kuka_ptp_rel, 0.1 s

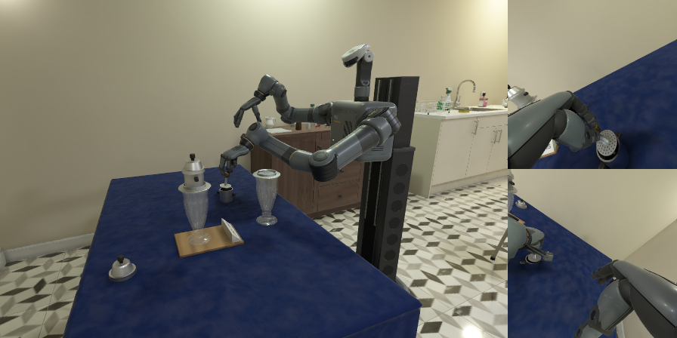R joints 46 73 -17 132 69 -97 57, 519 -220 1050, 0 0 -100, 100 0 0, 96, tips 17 -13 122, 29 106 124, 6 107 125, -18 107 121. L joints 57 25 -58 93 14 -95 92, 658 11 874, 21 -3 -98, -88 -43 -18, 0, tips 16 -41 123, 24 -57 125, 6 -56 124, -14 -43 56. Torso joints 539. Base. Camera 758 1176 1232, -18 -94 -28, -98 19 -1

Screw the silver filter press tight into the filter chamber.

R: PTP_REL {A1 -0.13, A2 0.04, A3 0.09, A4 -0.02, A5 0.02, A6 0.07, A7 -0.07}
L: PTP_REL {A1 -0.37, A2 -0.02, A3 -0.24, A4 -0.16, A5 -0.33, A6 0.38, A7 0.16}
